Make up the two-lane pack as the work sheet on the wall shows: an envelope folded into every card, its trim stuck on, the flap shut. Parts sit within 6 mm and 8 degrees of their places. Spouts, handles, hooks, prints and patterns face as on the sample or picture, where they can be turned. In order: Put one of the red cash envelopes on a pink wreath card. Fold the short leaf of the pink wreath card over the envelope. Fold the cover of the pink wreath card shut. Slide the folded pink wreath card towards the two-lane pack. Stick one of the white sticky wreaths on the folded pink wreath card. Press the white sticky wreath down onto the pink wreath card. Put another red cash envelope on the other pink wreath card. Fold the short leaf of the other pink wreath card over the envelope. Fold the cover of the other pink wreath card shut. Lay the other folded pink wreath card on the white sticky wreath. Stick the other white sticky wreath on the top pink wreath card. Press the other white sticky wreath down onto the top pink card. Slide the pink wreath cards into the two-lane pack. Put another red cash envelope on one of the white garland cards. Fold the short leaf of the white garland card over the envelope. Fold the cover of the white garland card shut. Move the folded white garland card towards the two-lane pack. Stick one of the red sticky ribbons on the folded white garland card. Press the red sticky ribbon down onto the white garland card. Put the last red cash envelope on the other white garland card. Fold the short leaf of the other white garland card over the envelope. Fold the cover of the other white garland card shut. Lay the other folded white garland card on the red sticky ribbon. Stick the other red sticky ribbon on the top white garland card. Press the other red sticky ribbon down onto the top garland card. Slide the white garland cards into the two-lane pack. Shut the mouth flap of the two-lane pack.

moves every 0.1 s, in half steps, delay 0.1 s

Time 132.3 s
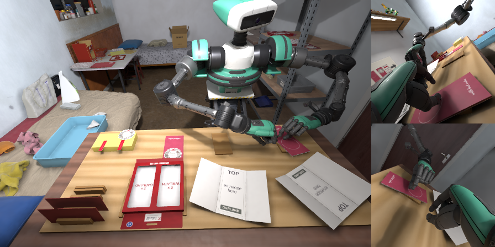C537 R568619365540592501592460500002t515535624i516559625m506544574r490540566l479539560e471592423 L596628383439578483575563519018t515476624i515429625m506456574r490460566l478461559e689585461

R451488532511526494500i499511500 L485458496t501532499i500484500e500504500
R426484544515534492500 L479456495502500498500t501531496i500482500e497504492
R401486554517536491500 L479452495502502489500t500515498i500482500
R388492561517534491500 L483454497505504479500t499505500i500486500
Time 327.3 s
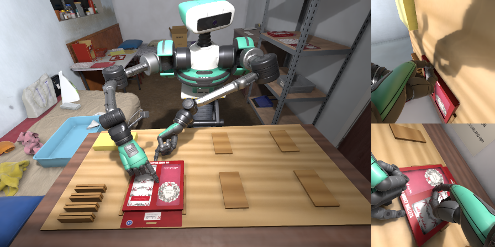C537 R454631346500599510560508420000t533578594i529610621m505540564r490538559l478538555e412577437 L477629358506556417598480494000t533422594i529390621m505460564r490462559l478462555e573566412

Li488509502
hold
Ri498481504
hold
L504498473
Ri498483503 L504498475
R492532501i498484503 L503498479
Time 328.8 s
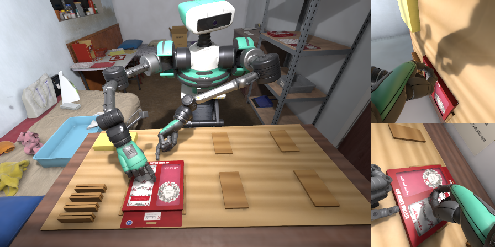C537 R453630344498599514561513422000t533578594i527597625m505540564r490538559l478538555e415576434 L478627363510560421598480498000t533422594i518399624m505460564r490462559l478462555e574562412

R493476497i501507499 L499488520510498498500i507492498
R495476497i502510497 Li506496498
Ri503511497
R498494500
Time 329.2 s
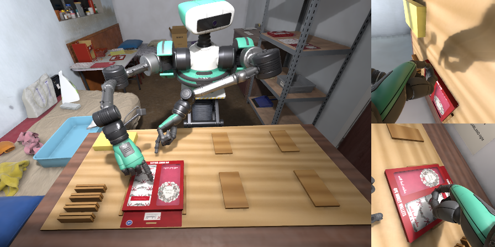C537 R451626343497599515560514421000t533578594i527603624m505540564r490538559l478538555e415575434 L477625367512564424598480498000t533422594i526391622m505460564r490462559l478462555e574560412

Li501500500
hold
hold
R492490503 L509488503505496503500
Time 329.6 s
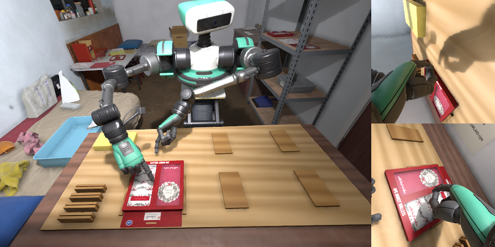C537 R451625343496599516560515421000t533578594i529610622m505540564r490538559l478538555e415575434 L477625367512564424598480498000t533422594i529390621m505460564r490462559l478462555e574561412

R483478509498500498500 L517476507507490507500
R466454518e478480524 L532452513514482510500
R453436526496498499500e471474533 L544436521518476513500
R446426531496498499500 L554422524523472515500
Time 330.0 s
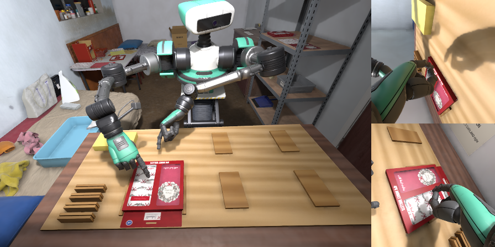C537 R445617346497599514560513421000t533578594i529610622m505540564r490538559l478538555e411571438 L483617369515571431599486508000t533422594i529390621m505460564r490462559l478462555e581557413

R448430531496498499500 L554428524523472515500
R461446522 L541444518518478511500
R474464514498500500500 L526464512513486508500
R487484506 L513482506
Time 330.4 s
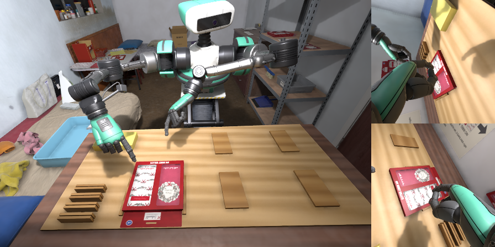C537 R437606351498599511561510422000t533578594i529610622m505540564r490538559l478538555e407569443 L492606374518580443597493521000t533422594i529390621m505460564r490462559l478462555e590552416

R494494501500500500500 L504494501502496502500
hold
L500500500500500500500
hold
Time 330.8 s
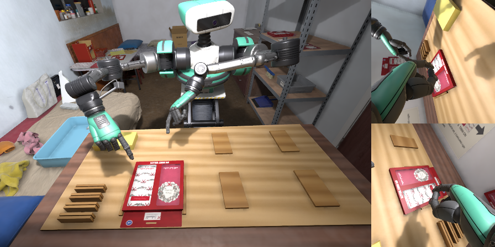C537 R436605351498599511561510422000t533578594i529610622m505540564r490538559l478538555e407569444 L492606374518581444597493523000t533422594i529390621m505460564r490462559l478462555e591552416

hold
hold
hold
hold
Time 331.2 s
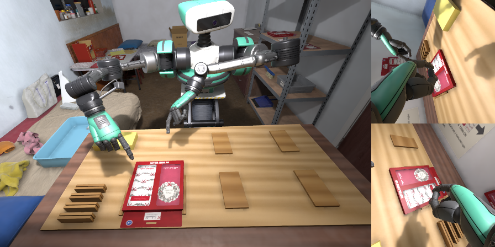C537 R436605351498599511561510422000t533578594i529610622m505540564r490538559l478538555e407569444 L492606374518581444597493522000t533422594i529390621m505460564r490462559l478462555e591552416

hold
hold
hold
hold
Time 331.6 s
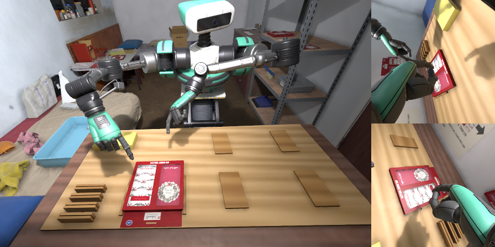C537 R436605351498599511561510422000t533578594i529610622m505540564r490538559l478538555e407569444 L492606374518581444597493522000t533422594i529390621m505460564r490462559l478462555e591552416

done
